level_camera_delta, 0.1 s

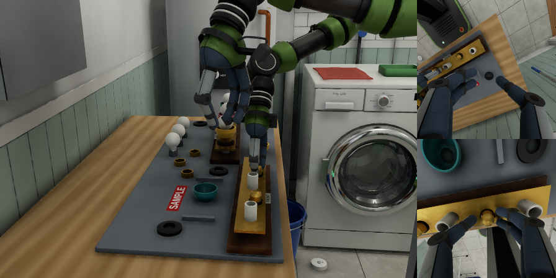R 109 394 925, 0 100 0, 22 0 97, 33, tips 0 -26 145, 12 25 147, -12 24 146. L 23 199 687, 0 100 0, -67 0 -75, 33, tips 0 25 145, 12 -25 147, -12 -25 147. Base. Camera 470, 0 33 94, 100 1 0

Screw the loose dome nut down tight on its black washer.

R499499500499486501501t500500500i500501500m500500500 L500500500500500500501t500500500i500500500m500500500
